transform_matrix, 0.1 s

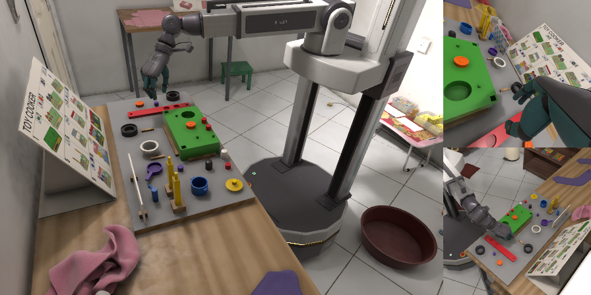R 667 -195 958, 0 1 -100, 93 36 0, 43, tips 15 19 122, 24 77 123, 6 76 123, -9 31 78, -18 32 70. Base. Camera 1080 712 1473, -49 -62 -61, -81 59 4
matrix: -0.364 0.931 0.000 0.667 0.931 0.364 0.009 -0.195 0.008 0.003 -1.000 0.958; gripper: 0.043; thumb: 0.015 0.019 0.122; index: 0.024 0.077 0.123; middle: 0.006 0.076 0.123; ring: -0.009 0.031 0.078; little: -0.018 0.032 0.070
base: 0.000 0.000 0.000

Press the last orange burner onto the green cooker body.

matrix: -0.250 0.968 0.000 0.682 0.968 0.250 -0.002 -0.252 -0.002 -0.001 -1.000 0.943; thumb: 0.015 0.018 0.122; index: 0.023 0.077 0.123; ring: -0.009 0.031 0.077; little: -0.018 0.033 0.071
